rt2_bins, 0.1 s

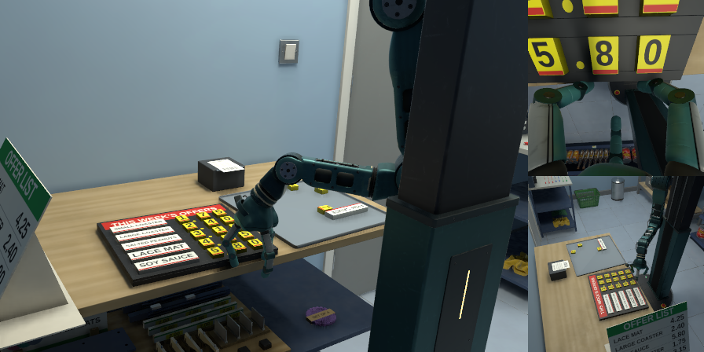R 244 184 796, -1 -1 -100, -56 -83 1, 76, tips 0 -46 153, 38 22 152, -42 24 153. Base. Camera -673 781 1377, 79 -52 -32, -54 -84 5

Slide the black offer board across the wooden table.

0 133 130 128 128 128 128 113 128 128 128 129 129 128 128 128 128 128 128 128
